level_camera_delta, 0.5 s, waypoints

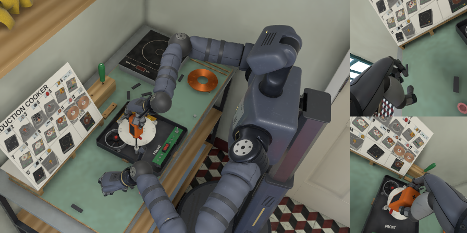R -54 1184 883, 0 100 1, -76 0 65, 35, tips 18 20 124, 23 70 125, 6 70 125, -10 43 56, -22 42 51. L -118 1290 650, 0 100 0, 98 0 -19, 14, tips 18 -26 107, 17 -67 108, 6 -44 74, -10 -40 66, -21 -39 59. Base. Camera 2253, 7 79 61, 100 -8 0

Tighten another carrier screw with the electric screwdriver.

R500504502500503499486t506541484i498479494m499481492r500500500l501499501 L498501501500499500499t500500500i500500500m500500500l500500500
